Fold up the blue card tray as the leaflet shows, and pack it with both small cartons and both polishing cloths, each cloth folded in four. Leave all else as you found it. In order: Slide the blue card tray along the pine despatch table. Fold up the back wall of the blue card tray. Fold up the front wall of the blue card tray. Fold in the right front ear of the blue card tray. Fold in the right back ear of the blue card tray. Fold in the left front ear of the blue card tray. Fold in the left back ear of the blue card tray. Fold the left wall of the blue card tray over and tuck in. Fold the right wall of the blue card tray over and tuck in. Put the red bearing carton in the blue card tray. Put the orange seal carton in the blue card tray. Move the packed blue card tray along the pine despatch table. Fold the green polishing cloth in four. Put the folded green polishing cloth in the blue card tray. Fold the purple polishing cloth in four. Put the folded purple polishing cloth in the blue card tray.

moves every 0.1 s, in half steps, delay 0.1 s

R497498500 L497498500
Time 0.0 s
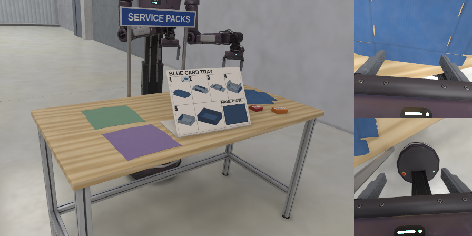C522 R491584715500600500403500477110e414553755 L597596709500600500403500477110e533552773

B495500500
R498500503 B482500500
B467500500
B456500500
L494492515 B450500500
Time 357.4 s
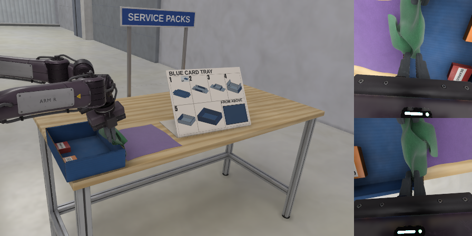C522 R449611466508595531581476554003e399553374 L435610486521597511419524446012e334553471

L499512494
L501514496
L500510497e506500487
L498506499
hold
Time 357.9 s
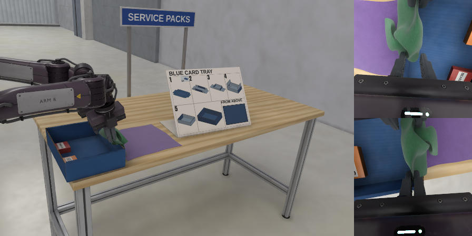C522 R449611466508595530581476554003e399553374 L436613485521597511419524446028e334553470

hold
hold
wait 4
L498504499
L498508496500500500503
L498508496500500500503
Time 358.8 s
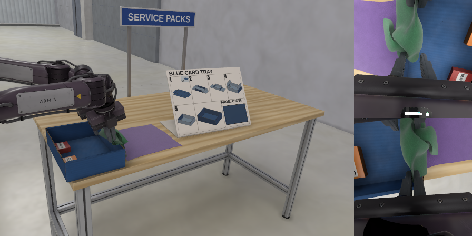C522 R449611466508595531581476554003e399553374 L436614485521597511419524446028e335553469

L498508496500500500490
L500508497
L500506497498500499482
L500502500
L502502501
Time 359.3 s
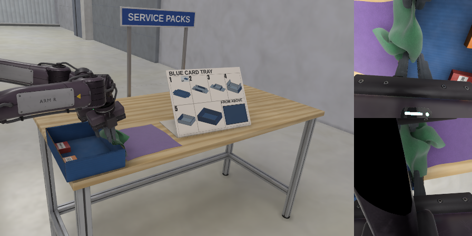C522 R449611466508595531581476554003e399553374 L436616484522597510419524446011e335553468

L502500501501500498497
hold
hold
L497498500500500500495
L497498500500500500495
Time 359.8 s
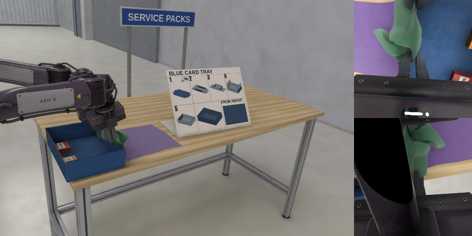C522 R449611466508595530581476554003e399553374 L436617485522597511420524446004e335553468

L500500500
hold
hold
hold
hold
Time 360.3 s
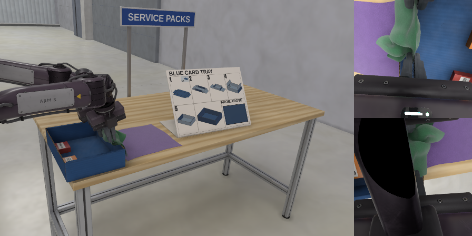C522 R449611466508595530581476554003e399553374 L436617485522597511420524446003e335553468

hold
hold
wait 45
R495504497 L492496497
R492510494 L485494494
R489518492 L477498491
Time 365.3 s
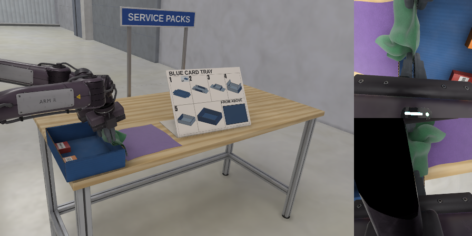C522 R448613466508595531581476554003e399553373 L435616484522597511420524446003e334553468

R487522491 L474502489
R482524487 L470508486
R479526485 L470514484
R477528484499500502500 L470518484499500502500
R477526481 L470522484
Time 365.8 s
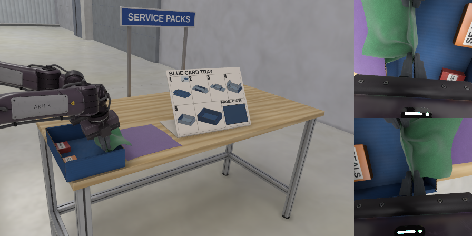C522 R444619463508595531581476554003e399553369 L429619481522597511420524446003e328553468

R476524483 L469526485500500503500
R476524483497500500500 L469526485
R477522481 L472524485499500502500
R478520482499500502500 L472524485498500503500
R480516483499500502500 L474520484
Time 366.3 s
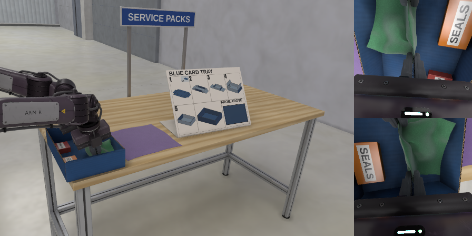C522 R437626458506595530581478554003e397552364 L421626476520597510419522446003e323553466

R482514484497500500500 L478516487499500502500
R485510487 L480512491
R488506489 L483506493
L490502497
hold
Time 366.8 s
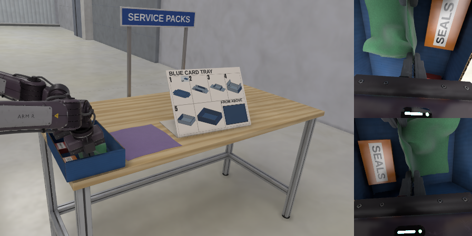C522 R433629455505596529581479555003e396552361 L417629473519598509419521445003e319553464

R501498498
hold
L496502499
L497504498
R501500498500502500515 L497504498502500501515
L498502499
R498500499 L497502500499500502500
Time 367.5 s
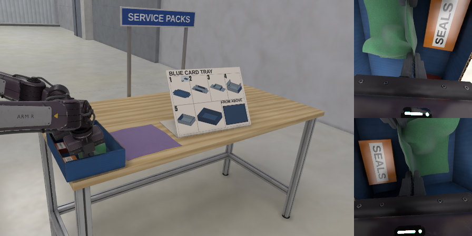C522 R433629455505596529581479554003e396552361 L417630473519598509419521446003e319553465

hold
hold
hold
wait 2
R497496500
R492490497499500502500 L495496497
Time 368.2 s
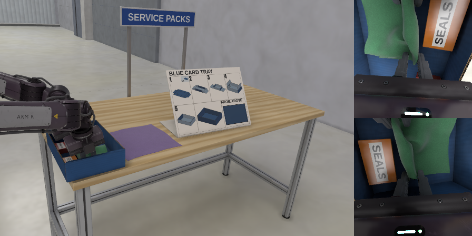C522 R433629455505596529582479554018e396552361 L416630473519598509419520445018e319553464

R487486491498500503500 L492494494499500502500
R484486488498500503500 L487490494497500505500
R481488489498500503500 L487486494497500505500
R479490488498500503500 L490480497498500503500
R482490487498500503500 L492474501498500503500
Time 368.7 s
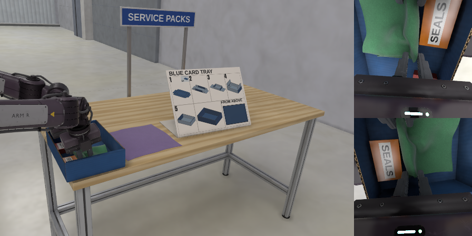C522 R430626453503596527582482554018e393552360 L415628472516598507418517445018e318553464

R487482491497500505500e477502508 L497470505498500503500
R494470498e474504519 L501466508498500503500
R504460505496498502500e476504530 L506460516498500503500
R515452510495498504500e478506545 L508456520497500505500
R524452517 L514454525
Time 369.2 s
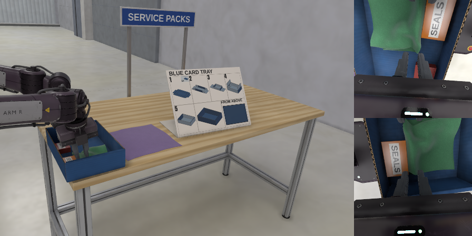C522 R428618452499597524582487555018e385552365 L415618474513599505418513445018e319553466

R529456521498500503500 L520456527498500503500
R526462519497500505500 L517462522497500505500
R520470514 L513468516
R509482509499500502500 L506482509500500503500
hold
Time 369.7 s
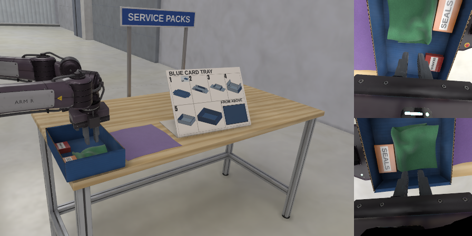C522 R435608457496597522583491556018e382553379 L419608480509600502417509445018e325553468

L497498498500500500500
hold
R500500500500500500512 L500502500500500500492
R503508502499500502500 L502512504
R504518505499502502527 L505522506498500499482
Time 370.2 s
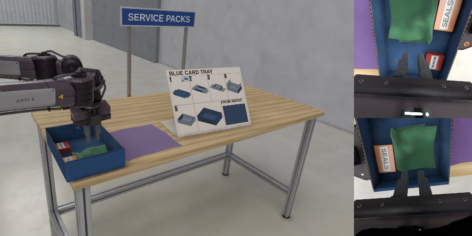C522 R435608457495597522583492556018e383553380 L419608480509600502417508445018e325553468

R506532509498502503500 L510532510
R506542509498500503500 L512542514500500503500
R506546512498500503500 L514548518501500506500
R507548510498500503500 L514548518499500504500
R505544506498500503500 L510546514
